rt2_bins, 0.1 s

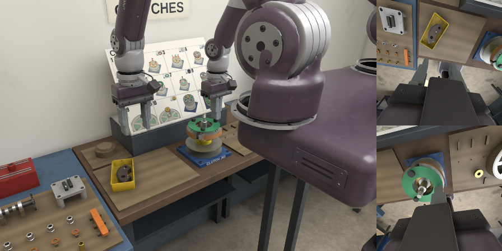R 461 -39 140, 0 0 -100, 0 -100 0, 0. L 439 263 195, -1 1 -100, 0 -100 -1, 52. Base. Camera -197 532 532, 74 -51 -44, -57 -82 -1

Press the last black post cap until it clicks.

0 128 128 125 128 128 128 255 128 128 128 128 128 128 113 128 128 128
